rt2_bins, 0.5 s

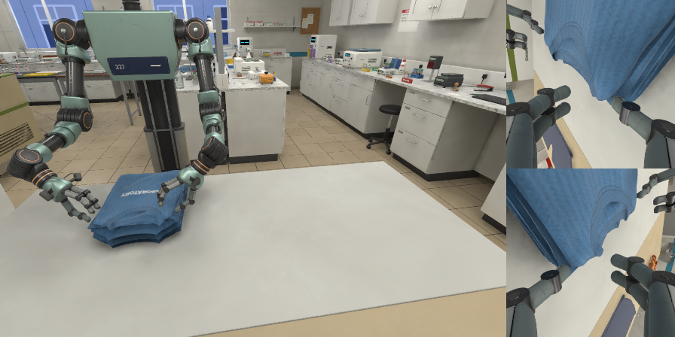R 564 -132 915, 28 69 -67, 26 62 74, 50, tips 0 -34 145, 12 32 146, -12 33 146. L 560 117 914, 27 -69 -67, -25 62 -74, 49, tips 0 34 145, 12 -32 146, -12 -33 146. Base. Camera 1254 300 1412, -87 12 -48, 14 99 -1

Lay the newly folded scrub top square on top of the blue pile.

0 128 130 124 128 128 128 154 128 128 128 128 128 128 128 128 128 128 126 124 128 128 128 154 128 128 128 128 128 128 128 128 128 128 128 128
